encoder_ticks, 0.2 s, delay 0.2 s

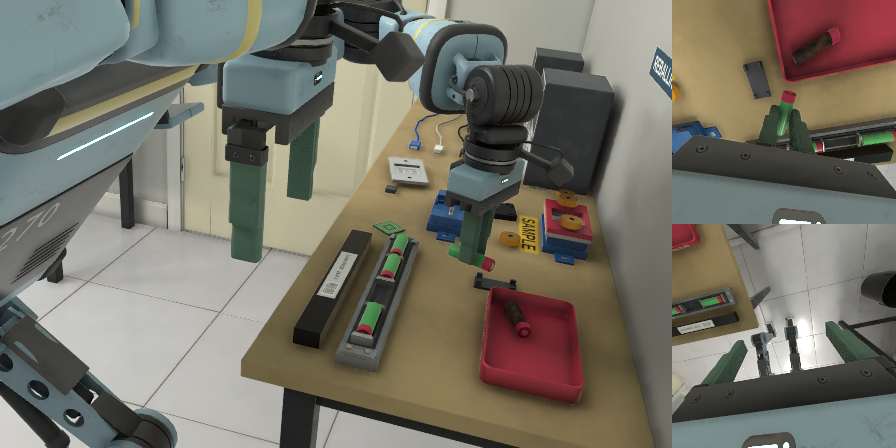R joints 154 36 -86 114 -60 99 -99, 412 -131 236, 0 0 -100, 0 -100 0, 110. L joints 138 40 -103 94 -82 85 27, 568 223 65, 1 1 -100, -43 -90 -1, 16. Torso joints 266. Base. Camera 556 -571 446, -19 88 -42, 96 26 9
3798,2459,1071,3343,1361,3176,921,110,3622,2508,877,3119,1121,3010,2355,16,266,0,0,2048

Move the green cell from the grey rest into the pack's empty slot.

3796,2459,1070,3344,1359,3174,921,110,3627,2505,882,3188,1122,3008,2228,0,268,0,0,2048
